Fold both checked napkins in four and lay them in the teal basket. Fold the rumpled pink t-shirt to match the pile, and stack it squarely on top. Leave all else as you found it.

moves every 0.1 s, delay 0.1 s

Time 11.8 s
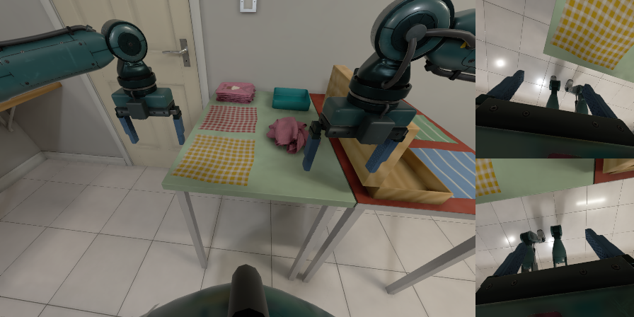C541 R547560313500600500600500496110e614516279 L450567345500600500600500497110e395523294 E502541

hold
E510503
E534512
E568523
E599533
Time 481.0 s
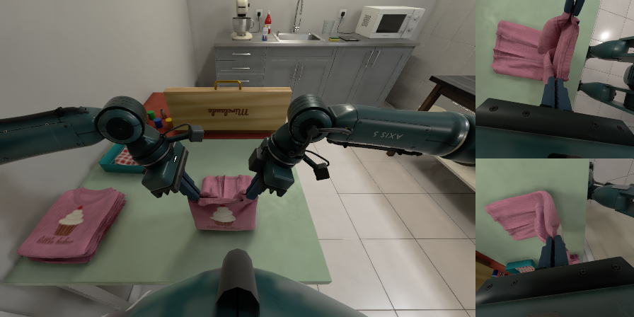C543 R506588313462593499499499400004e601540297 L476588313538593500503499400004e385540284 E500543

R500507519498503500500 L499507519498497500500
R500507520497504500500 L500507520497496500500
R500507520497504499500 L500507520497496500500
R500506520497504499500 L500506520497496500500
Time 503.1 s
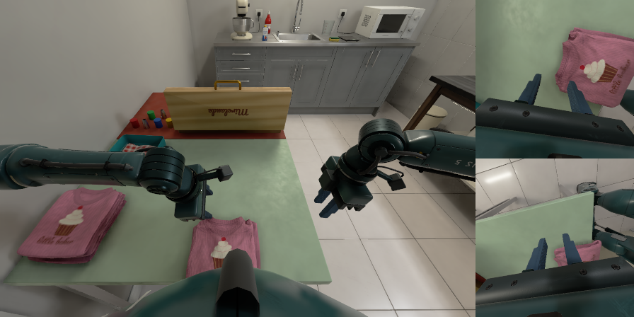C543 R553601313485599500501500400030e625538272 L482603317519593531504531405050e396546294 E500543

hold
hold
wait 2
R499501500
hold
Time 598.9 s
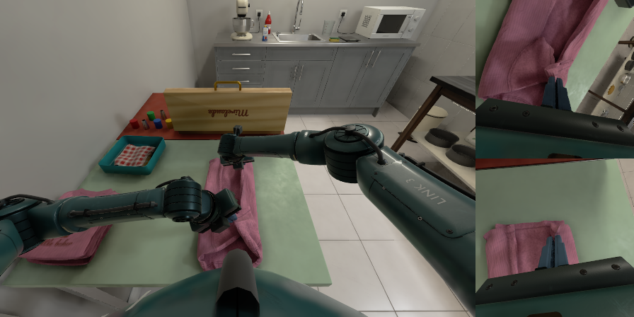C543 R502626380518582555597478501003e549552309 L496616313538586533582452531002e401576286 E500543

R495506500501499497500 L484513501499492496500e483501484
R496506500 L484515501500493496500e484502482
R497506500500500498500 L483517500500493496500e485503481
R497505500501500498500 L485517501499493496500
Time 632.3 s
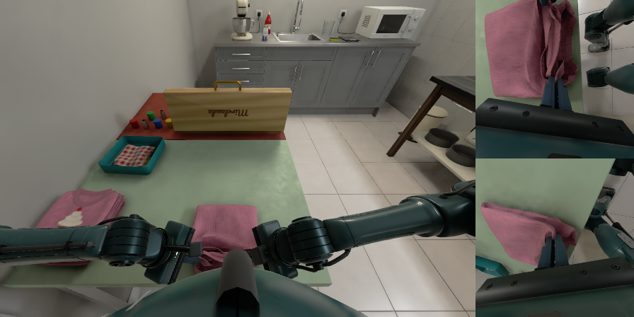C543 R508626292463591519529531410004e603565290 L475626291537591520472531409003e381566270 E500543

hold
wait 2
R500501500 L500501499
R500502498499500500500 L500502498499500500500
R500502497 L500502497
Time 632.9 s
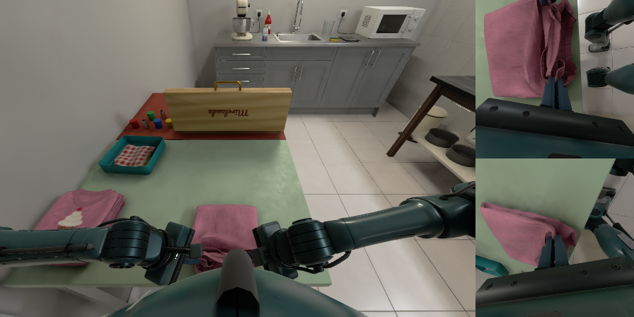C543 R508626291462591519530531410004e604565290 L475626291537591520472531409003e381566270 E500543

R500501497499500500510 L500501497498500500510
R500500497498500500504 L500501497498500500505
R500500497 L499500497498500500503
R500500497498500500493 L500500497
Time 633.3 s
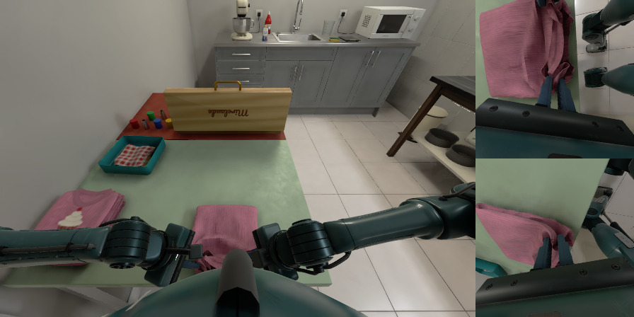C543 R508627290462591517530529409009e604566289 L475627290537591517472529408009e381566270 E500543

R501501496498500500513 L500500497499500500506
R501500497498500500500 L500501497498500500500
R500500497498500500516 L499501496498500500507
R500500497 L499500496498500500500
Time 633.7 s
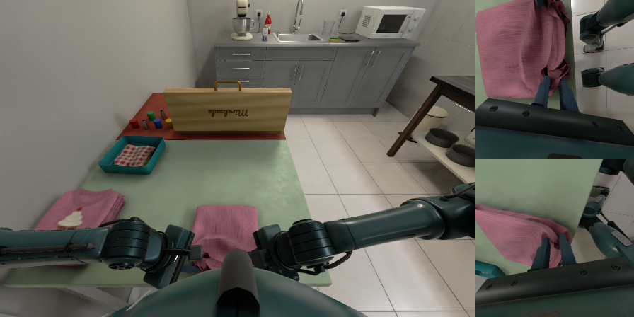C543 R508627289462592514530526408023e604566289 L475627288537592515472526408023e381566269 E500543

R500500495498500500500 L500500495498500500500
R501500494497501500500 L499500495497499500500e499496502
R501500494495501500500 L499500494495498500503
R502500493495501500500 L498499493495498500500
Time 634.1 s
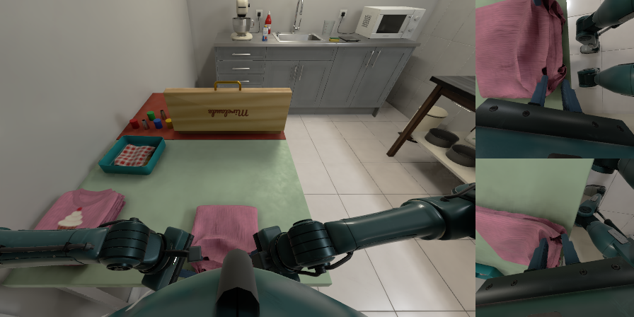C543 R509627286462592511529523407026e604566289 L475627286537592512473523407029e380566270 E500543

R502500492495501500504e501496501 L498500492495499500500
R502500491494502500500 L498500492495499499500
R502499493494502500500 L498499493494499499500
R503497495495502500500 L497497494495498500500
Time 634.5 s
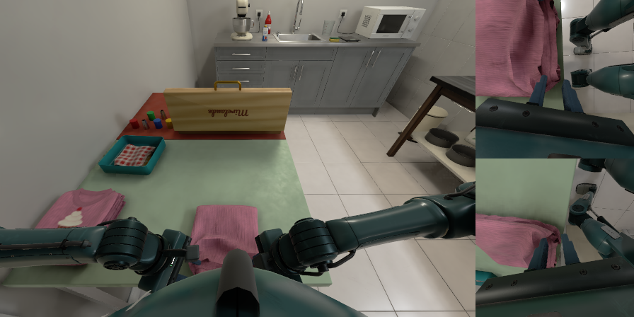C543 R510627283463593504527515405026e605565289 L474627283538593505475516405029e380564269 E500543

R503494495496502500500 L497494495496497500500
R504491496496503500500 L497491496496497500500
R504488496496503500500 L496488497495497500500
R504487497496503500500 L496486497495497500500
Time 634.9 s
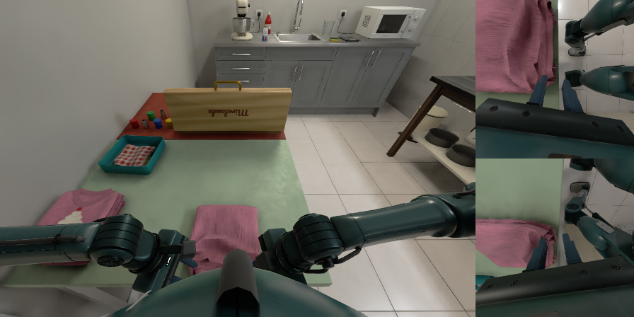C543 R511624281463593500523509403030e606563288 L473624281537593501479509403029e378563268 E500543

R504486499496503500500 L496486498496497500503
R504486502497504500500 L496486502497496500500
R504485505498505500504 L496486505498495500503
R504485509499506500500 L496485510499494500500
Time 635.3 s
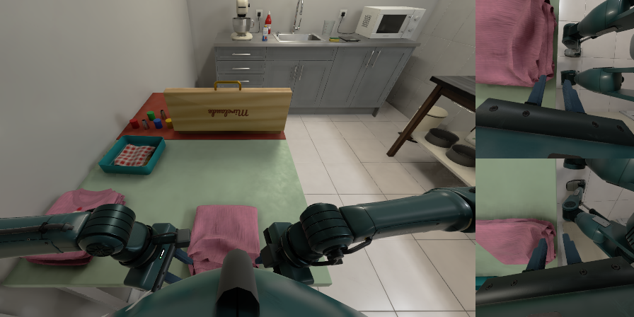C543 R513618281463593497518504402030e608560288 L471618281537593497484504401034e377559267 E500543

R504485514499506500505 L496485514500494500500
R504484518499506500500 L496484518499494500500
R503484519499505500500 L496484518499495500500
R502490512 L498490512500497500500
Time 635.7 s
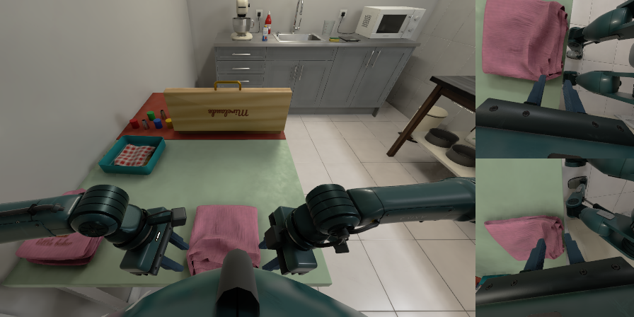C543 R514611288463593499509503400036e611556287 L469611287538593500493503400034e376556267 E500543

R501497504500501500500 L500497505500499500503
hold
L500500500
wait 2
R488501516500501500497 L501501516500499500496
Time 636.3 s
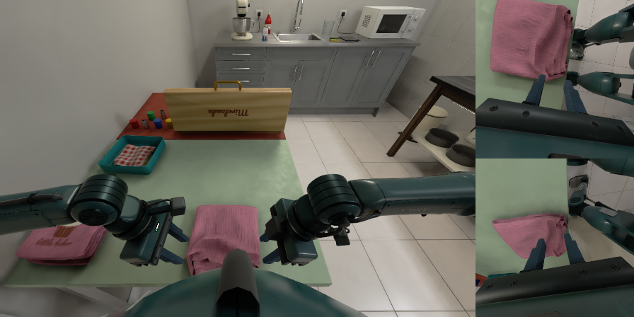C543 R515609290463593500507503400036e611554287 L469609289538593500494502400037e376555268 E500543

R476502533499501500494e477500522 L501502532
R472503540499501500500e471500524 L501504540499498500494
R474505536499502500497e473501520 L501505537499498500494
R477506532 L502506532499498500500
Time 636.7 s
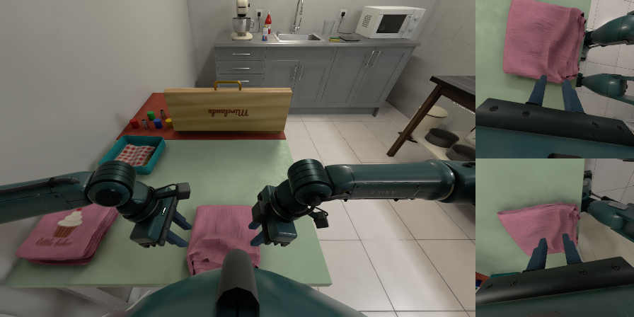C543 R507610300463593499506501400030e603554294 L469610300538593500496502400031e378555272 E500543

R480507530500502500497 L502507530500498500497
R484508528500502500500 L501508528500498500500
R487509525500502500496 L501509525500498500496
R491509522499502501500 L502510521499498500500
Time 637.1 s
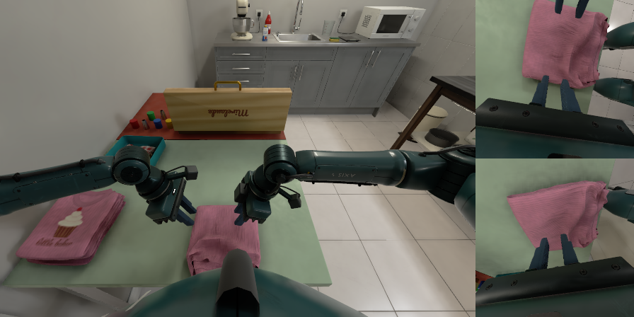C543 R498613313463593499503501400024e593556300 L470613313538593500499501400024e383557278 E500543

R494510519 L502511519
R498513517500501500500 L501513517500499500500
R499516514 L501516514
R500517511 L501518511
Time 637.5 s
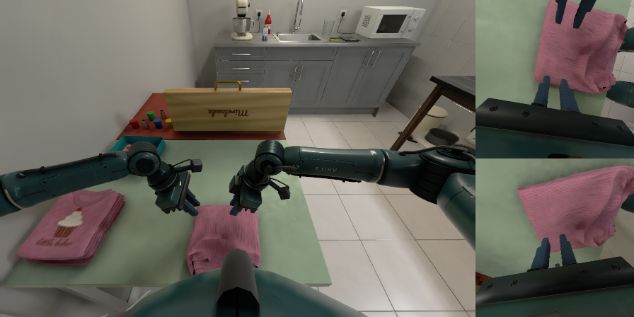C543 R495618322463593499501500400020e589558302 L470618322538593500501500400020e386560281 E500543

R501518508 L501518509e506504505
R501518505 L500517505
R500517503 L500516503
R500515501 L500515501
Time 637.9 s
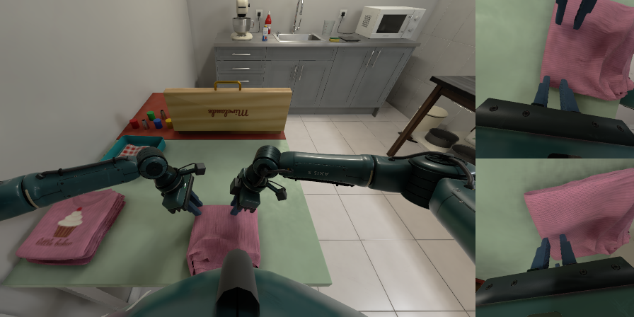C543 R495625325463593499501500400020e587562301 L471625325538593500501500400020e389562283 E500543

R500514500 L501515500
R500511501 L501511500
R500508501 L500508501
R500504500
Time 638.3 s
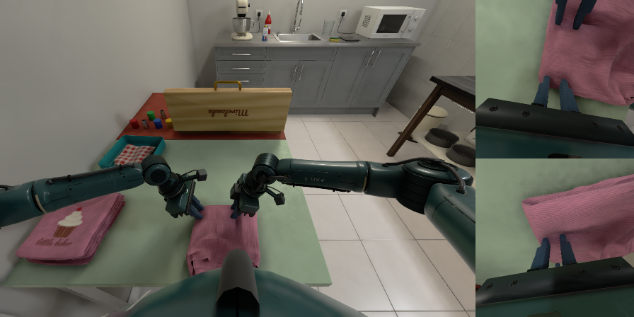C543 R495631326463593500501500400020e586565301 L471631326538593500501500400020e390565283 E500543

L500501500
R501496500 L500496500
R501490500 L500490500
R501484500 L501484500
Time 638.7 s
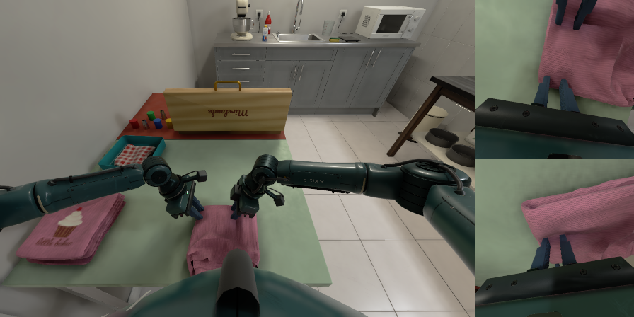C543 R495631326463593500501500400020e586565301 L471631326538593500501500400020e390565283 E500543

R501481500 L502481500
R502482501 L502482500
R503486500 L504486500
R509493500 L509493500
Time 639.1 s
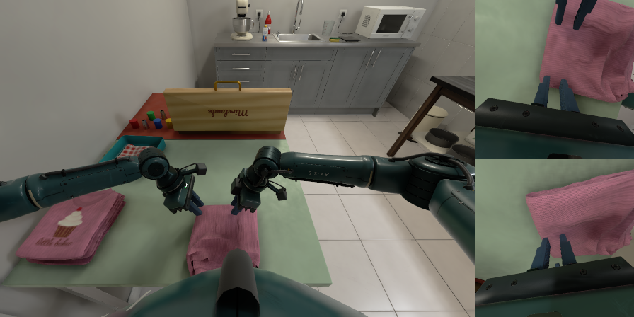C543 R496624326463593500501500400020e587561301 L472624326538593501501500400020e389562283 E500543

R516498499 L517498500
R525500499 L524500500
R528501499 L528501499
R525501499 L525501499
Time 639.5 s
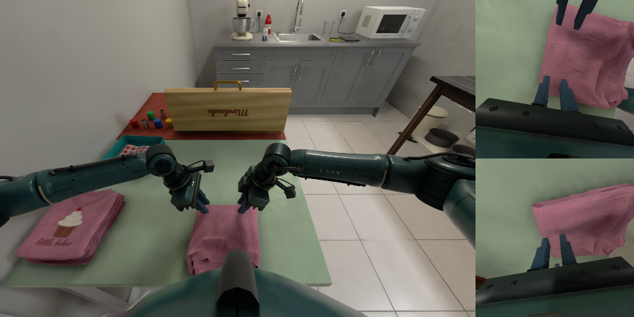C543 R502622326463593500501500400020e593560299 L478622326538593500501500400020e393563287 E500543

R519502499 L519502499
R511506500e508497496 L511506500
R504510500 L505511500e504502502
R501515501 L501515501
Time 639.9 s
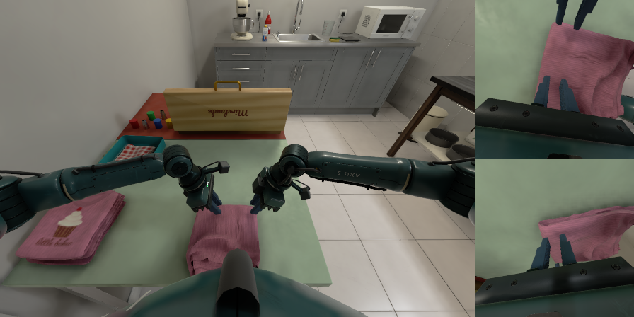C543 R510624326462593500501500400020e600559295 L486624325537593500501500400020e399565291 E500543

R500518500 L500517501
R501517500 L500517500
R500512500 L500513500
R500507500
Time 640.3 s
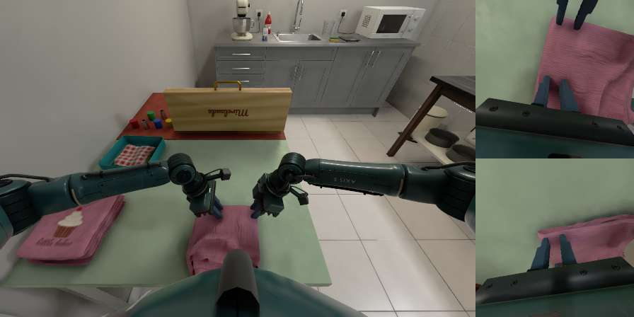C543 R511630326463593500501500400020e599562295 L487631326537593500501500400020e400567290 E500543

R500502500
R500496500 L500496500
R499491500 L500491500
R499486500 L499486501
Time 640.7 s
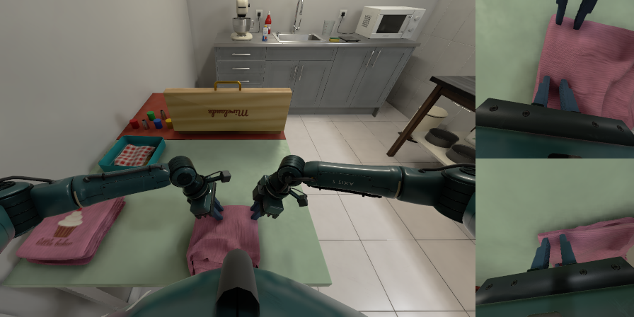C543 R511631326463593500501500400020e599562295 L487632326537593500501500400020e400568290 E500543

R499483501 L499483501
R499483501 L499484501
R497488501 L497488500
R492494501 L492494501
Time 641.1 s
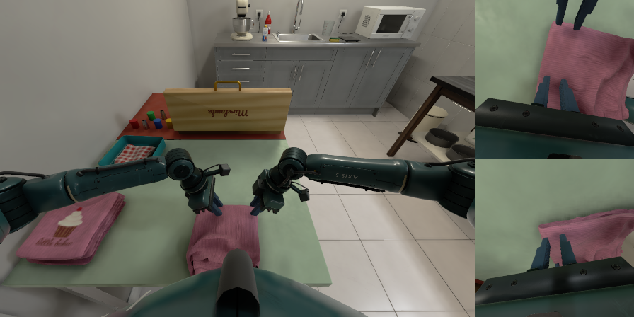C543 R510625326463593500501500400020e599559295 L486625326537593500501500400020e399565291 E500543

R487498502 L487498501
R485501501 L484501501
R486502501 L484502501
R491504500 L490504501
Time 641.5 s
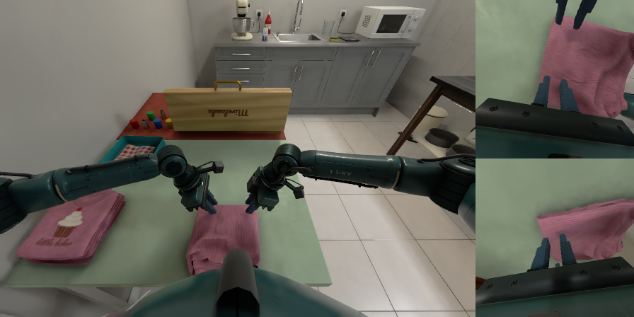C543 R506624326463593500501500400020e596559297 L482624326537593500501500400020e396564289 E500543

R496506500 L496506500
R499510500 L498509500
R500513500 L499512500
R500515500 L499516500
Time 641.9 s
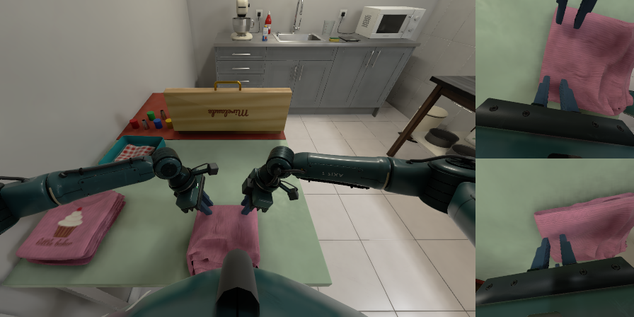C543 R503626327463593500501500400020e593561298 L479626326538593500501500400020e394565287 E500543

R500515500 L500516500
R500510500 L500510500
L500504499
R500501500
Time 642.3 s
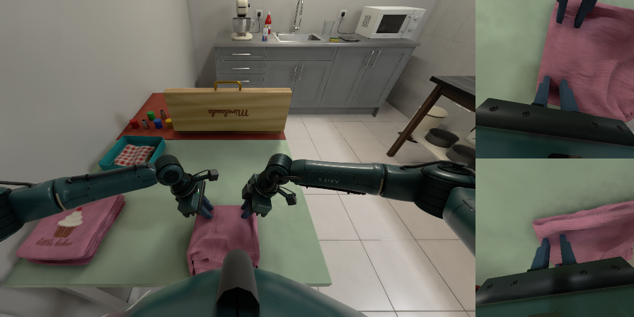C543 R503632327463593500501500400020e592564298 L479632327538593500501500400019e395567286 E500543

L500501500
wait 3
R500500500 L500500500
hold
R500500499 L500500499
R500500498 L500501498
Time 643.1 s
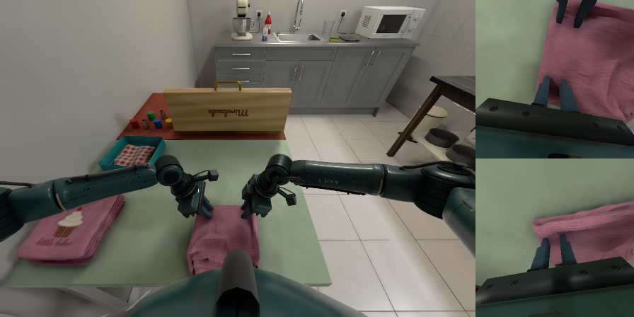C543 R503632327463593500501500400020e592564298 L479632326538593500501500400019e395567286 E500543

R500500497 L500501496
R500501495 L500501495
R500501494 L500500494
R500500493 L500500493
